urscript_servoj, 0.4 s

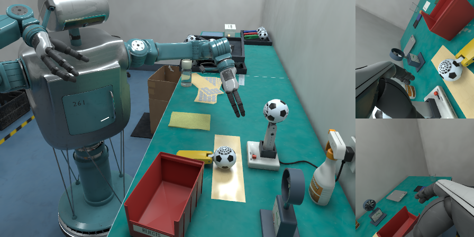R joints 125 38 -53 142 -104 105 -28, 417 -75 411, 43 71 -56, 84 -54 -3, 96, tips 15 -12 123, 21 106 124, 4 106 125. L joints 68 81 -37 113 75 -65 -10, 549 416 197, 24 28 -93, -83 55 -4, 96, tips 15 12 123, 21 -106 124, 4 -106 125. Torso joints 173. Camera 1132 -248 649, -71 49 -51, 57 82 0
servoj([2.1872, 0.6661, -0.9201, 2.4822, -1.8116, 1.8401, -0.4944]) # right
rq_move(0) # right
set_thumb([0.015, -0.012, 0.123]) # right
set_index([0.021, 0.106, 0.124]) # right
set_middle([0.004, 0.106, 0.125]) # right
servoj([1.1787, 1.4134, -0.6486, 1.9686, 1.3135, -1.1372, -0.1684]) # left
rq_move(0) # left
set_thumb([0.015, 0.012, 0.123]) # left
set_index([0.021, -0.106, 0.124]) # left
set_middle([0.004, -0.106, 0.125]) # left
set_torso([0.173])

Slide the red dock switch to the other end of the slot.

servoj([2.1927, 0.6647, -0.9166, 2.4785, -1.8063, 1.8420, -0.4958]) # right
servoj([1.2206, 1.3528, -0.7293, 1.9561, 1.2836, -1.0911, -0.3617]) # left
set_torso([0.171])
